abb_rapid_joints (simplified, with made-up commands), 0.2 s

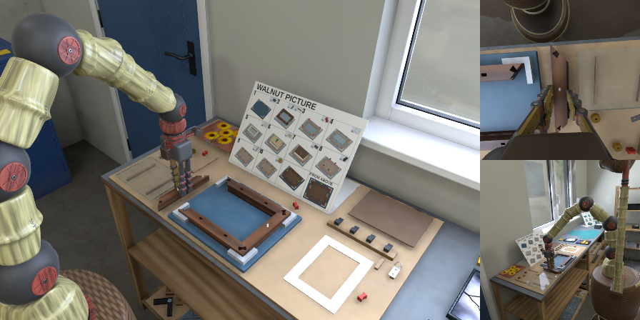R joints -15 8 31 98 0 44 -162, 535 136 832, 0 0 -100, 5 100 0, 29. Torso joints 80. Camera -37 -628 1597, 61 54 -58, 66 -75 -2
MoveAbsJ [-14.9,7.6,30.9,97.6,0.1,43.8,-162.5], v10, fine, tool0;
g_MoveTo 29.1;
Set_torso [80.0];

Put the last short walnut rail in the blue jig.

MoveAbsJ [-14.6,5.9,28.9,97.1,0.1,48.1,-157.3], v200, fine, tool0;
g_MoveTo 19.4;
